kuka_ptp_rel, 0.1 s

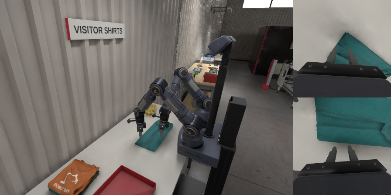R joints -42 55 6 111 -42 32 73, 320 83 106, 7 3 -100, 19 -98 -1, 36. L joints -4 44 -6 103 -22 39 48, 455 193 102, -6 -3 -100, 50 -86 0, 36. Torso joints 590. Base. Camera -66 1118 889, 43 -82 -39, -88 -48 4

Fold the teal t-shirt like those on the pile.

R: PTP_REL {A1 0.32, A2 1.05, A3 1.33, A4 -1.59, A5 0.06, A6 1.36, A7 -2.40}
L: PTP_REL {A1 0.31, A2 0.14, A3 0.44, A4 -0.20, A5 0.02, A6 0.26, A7 -0.88}
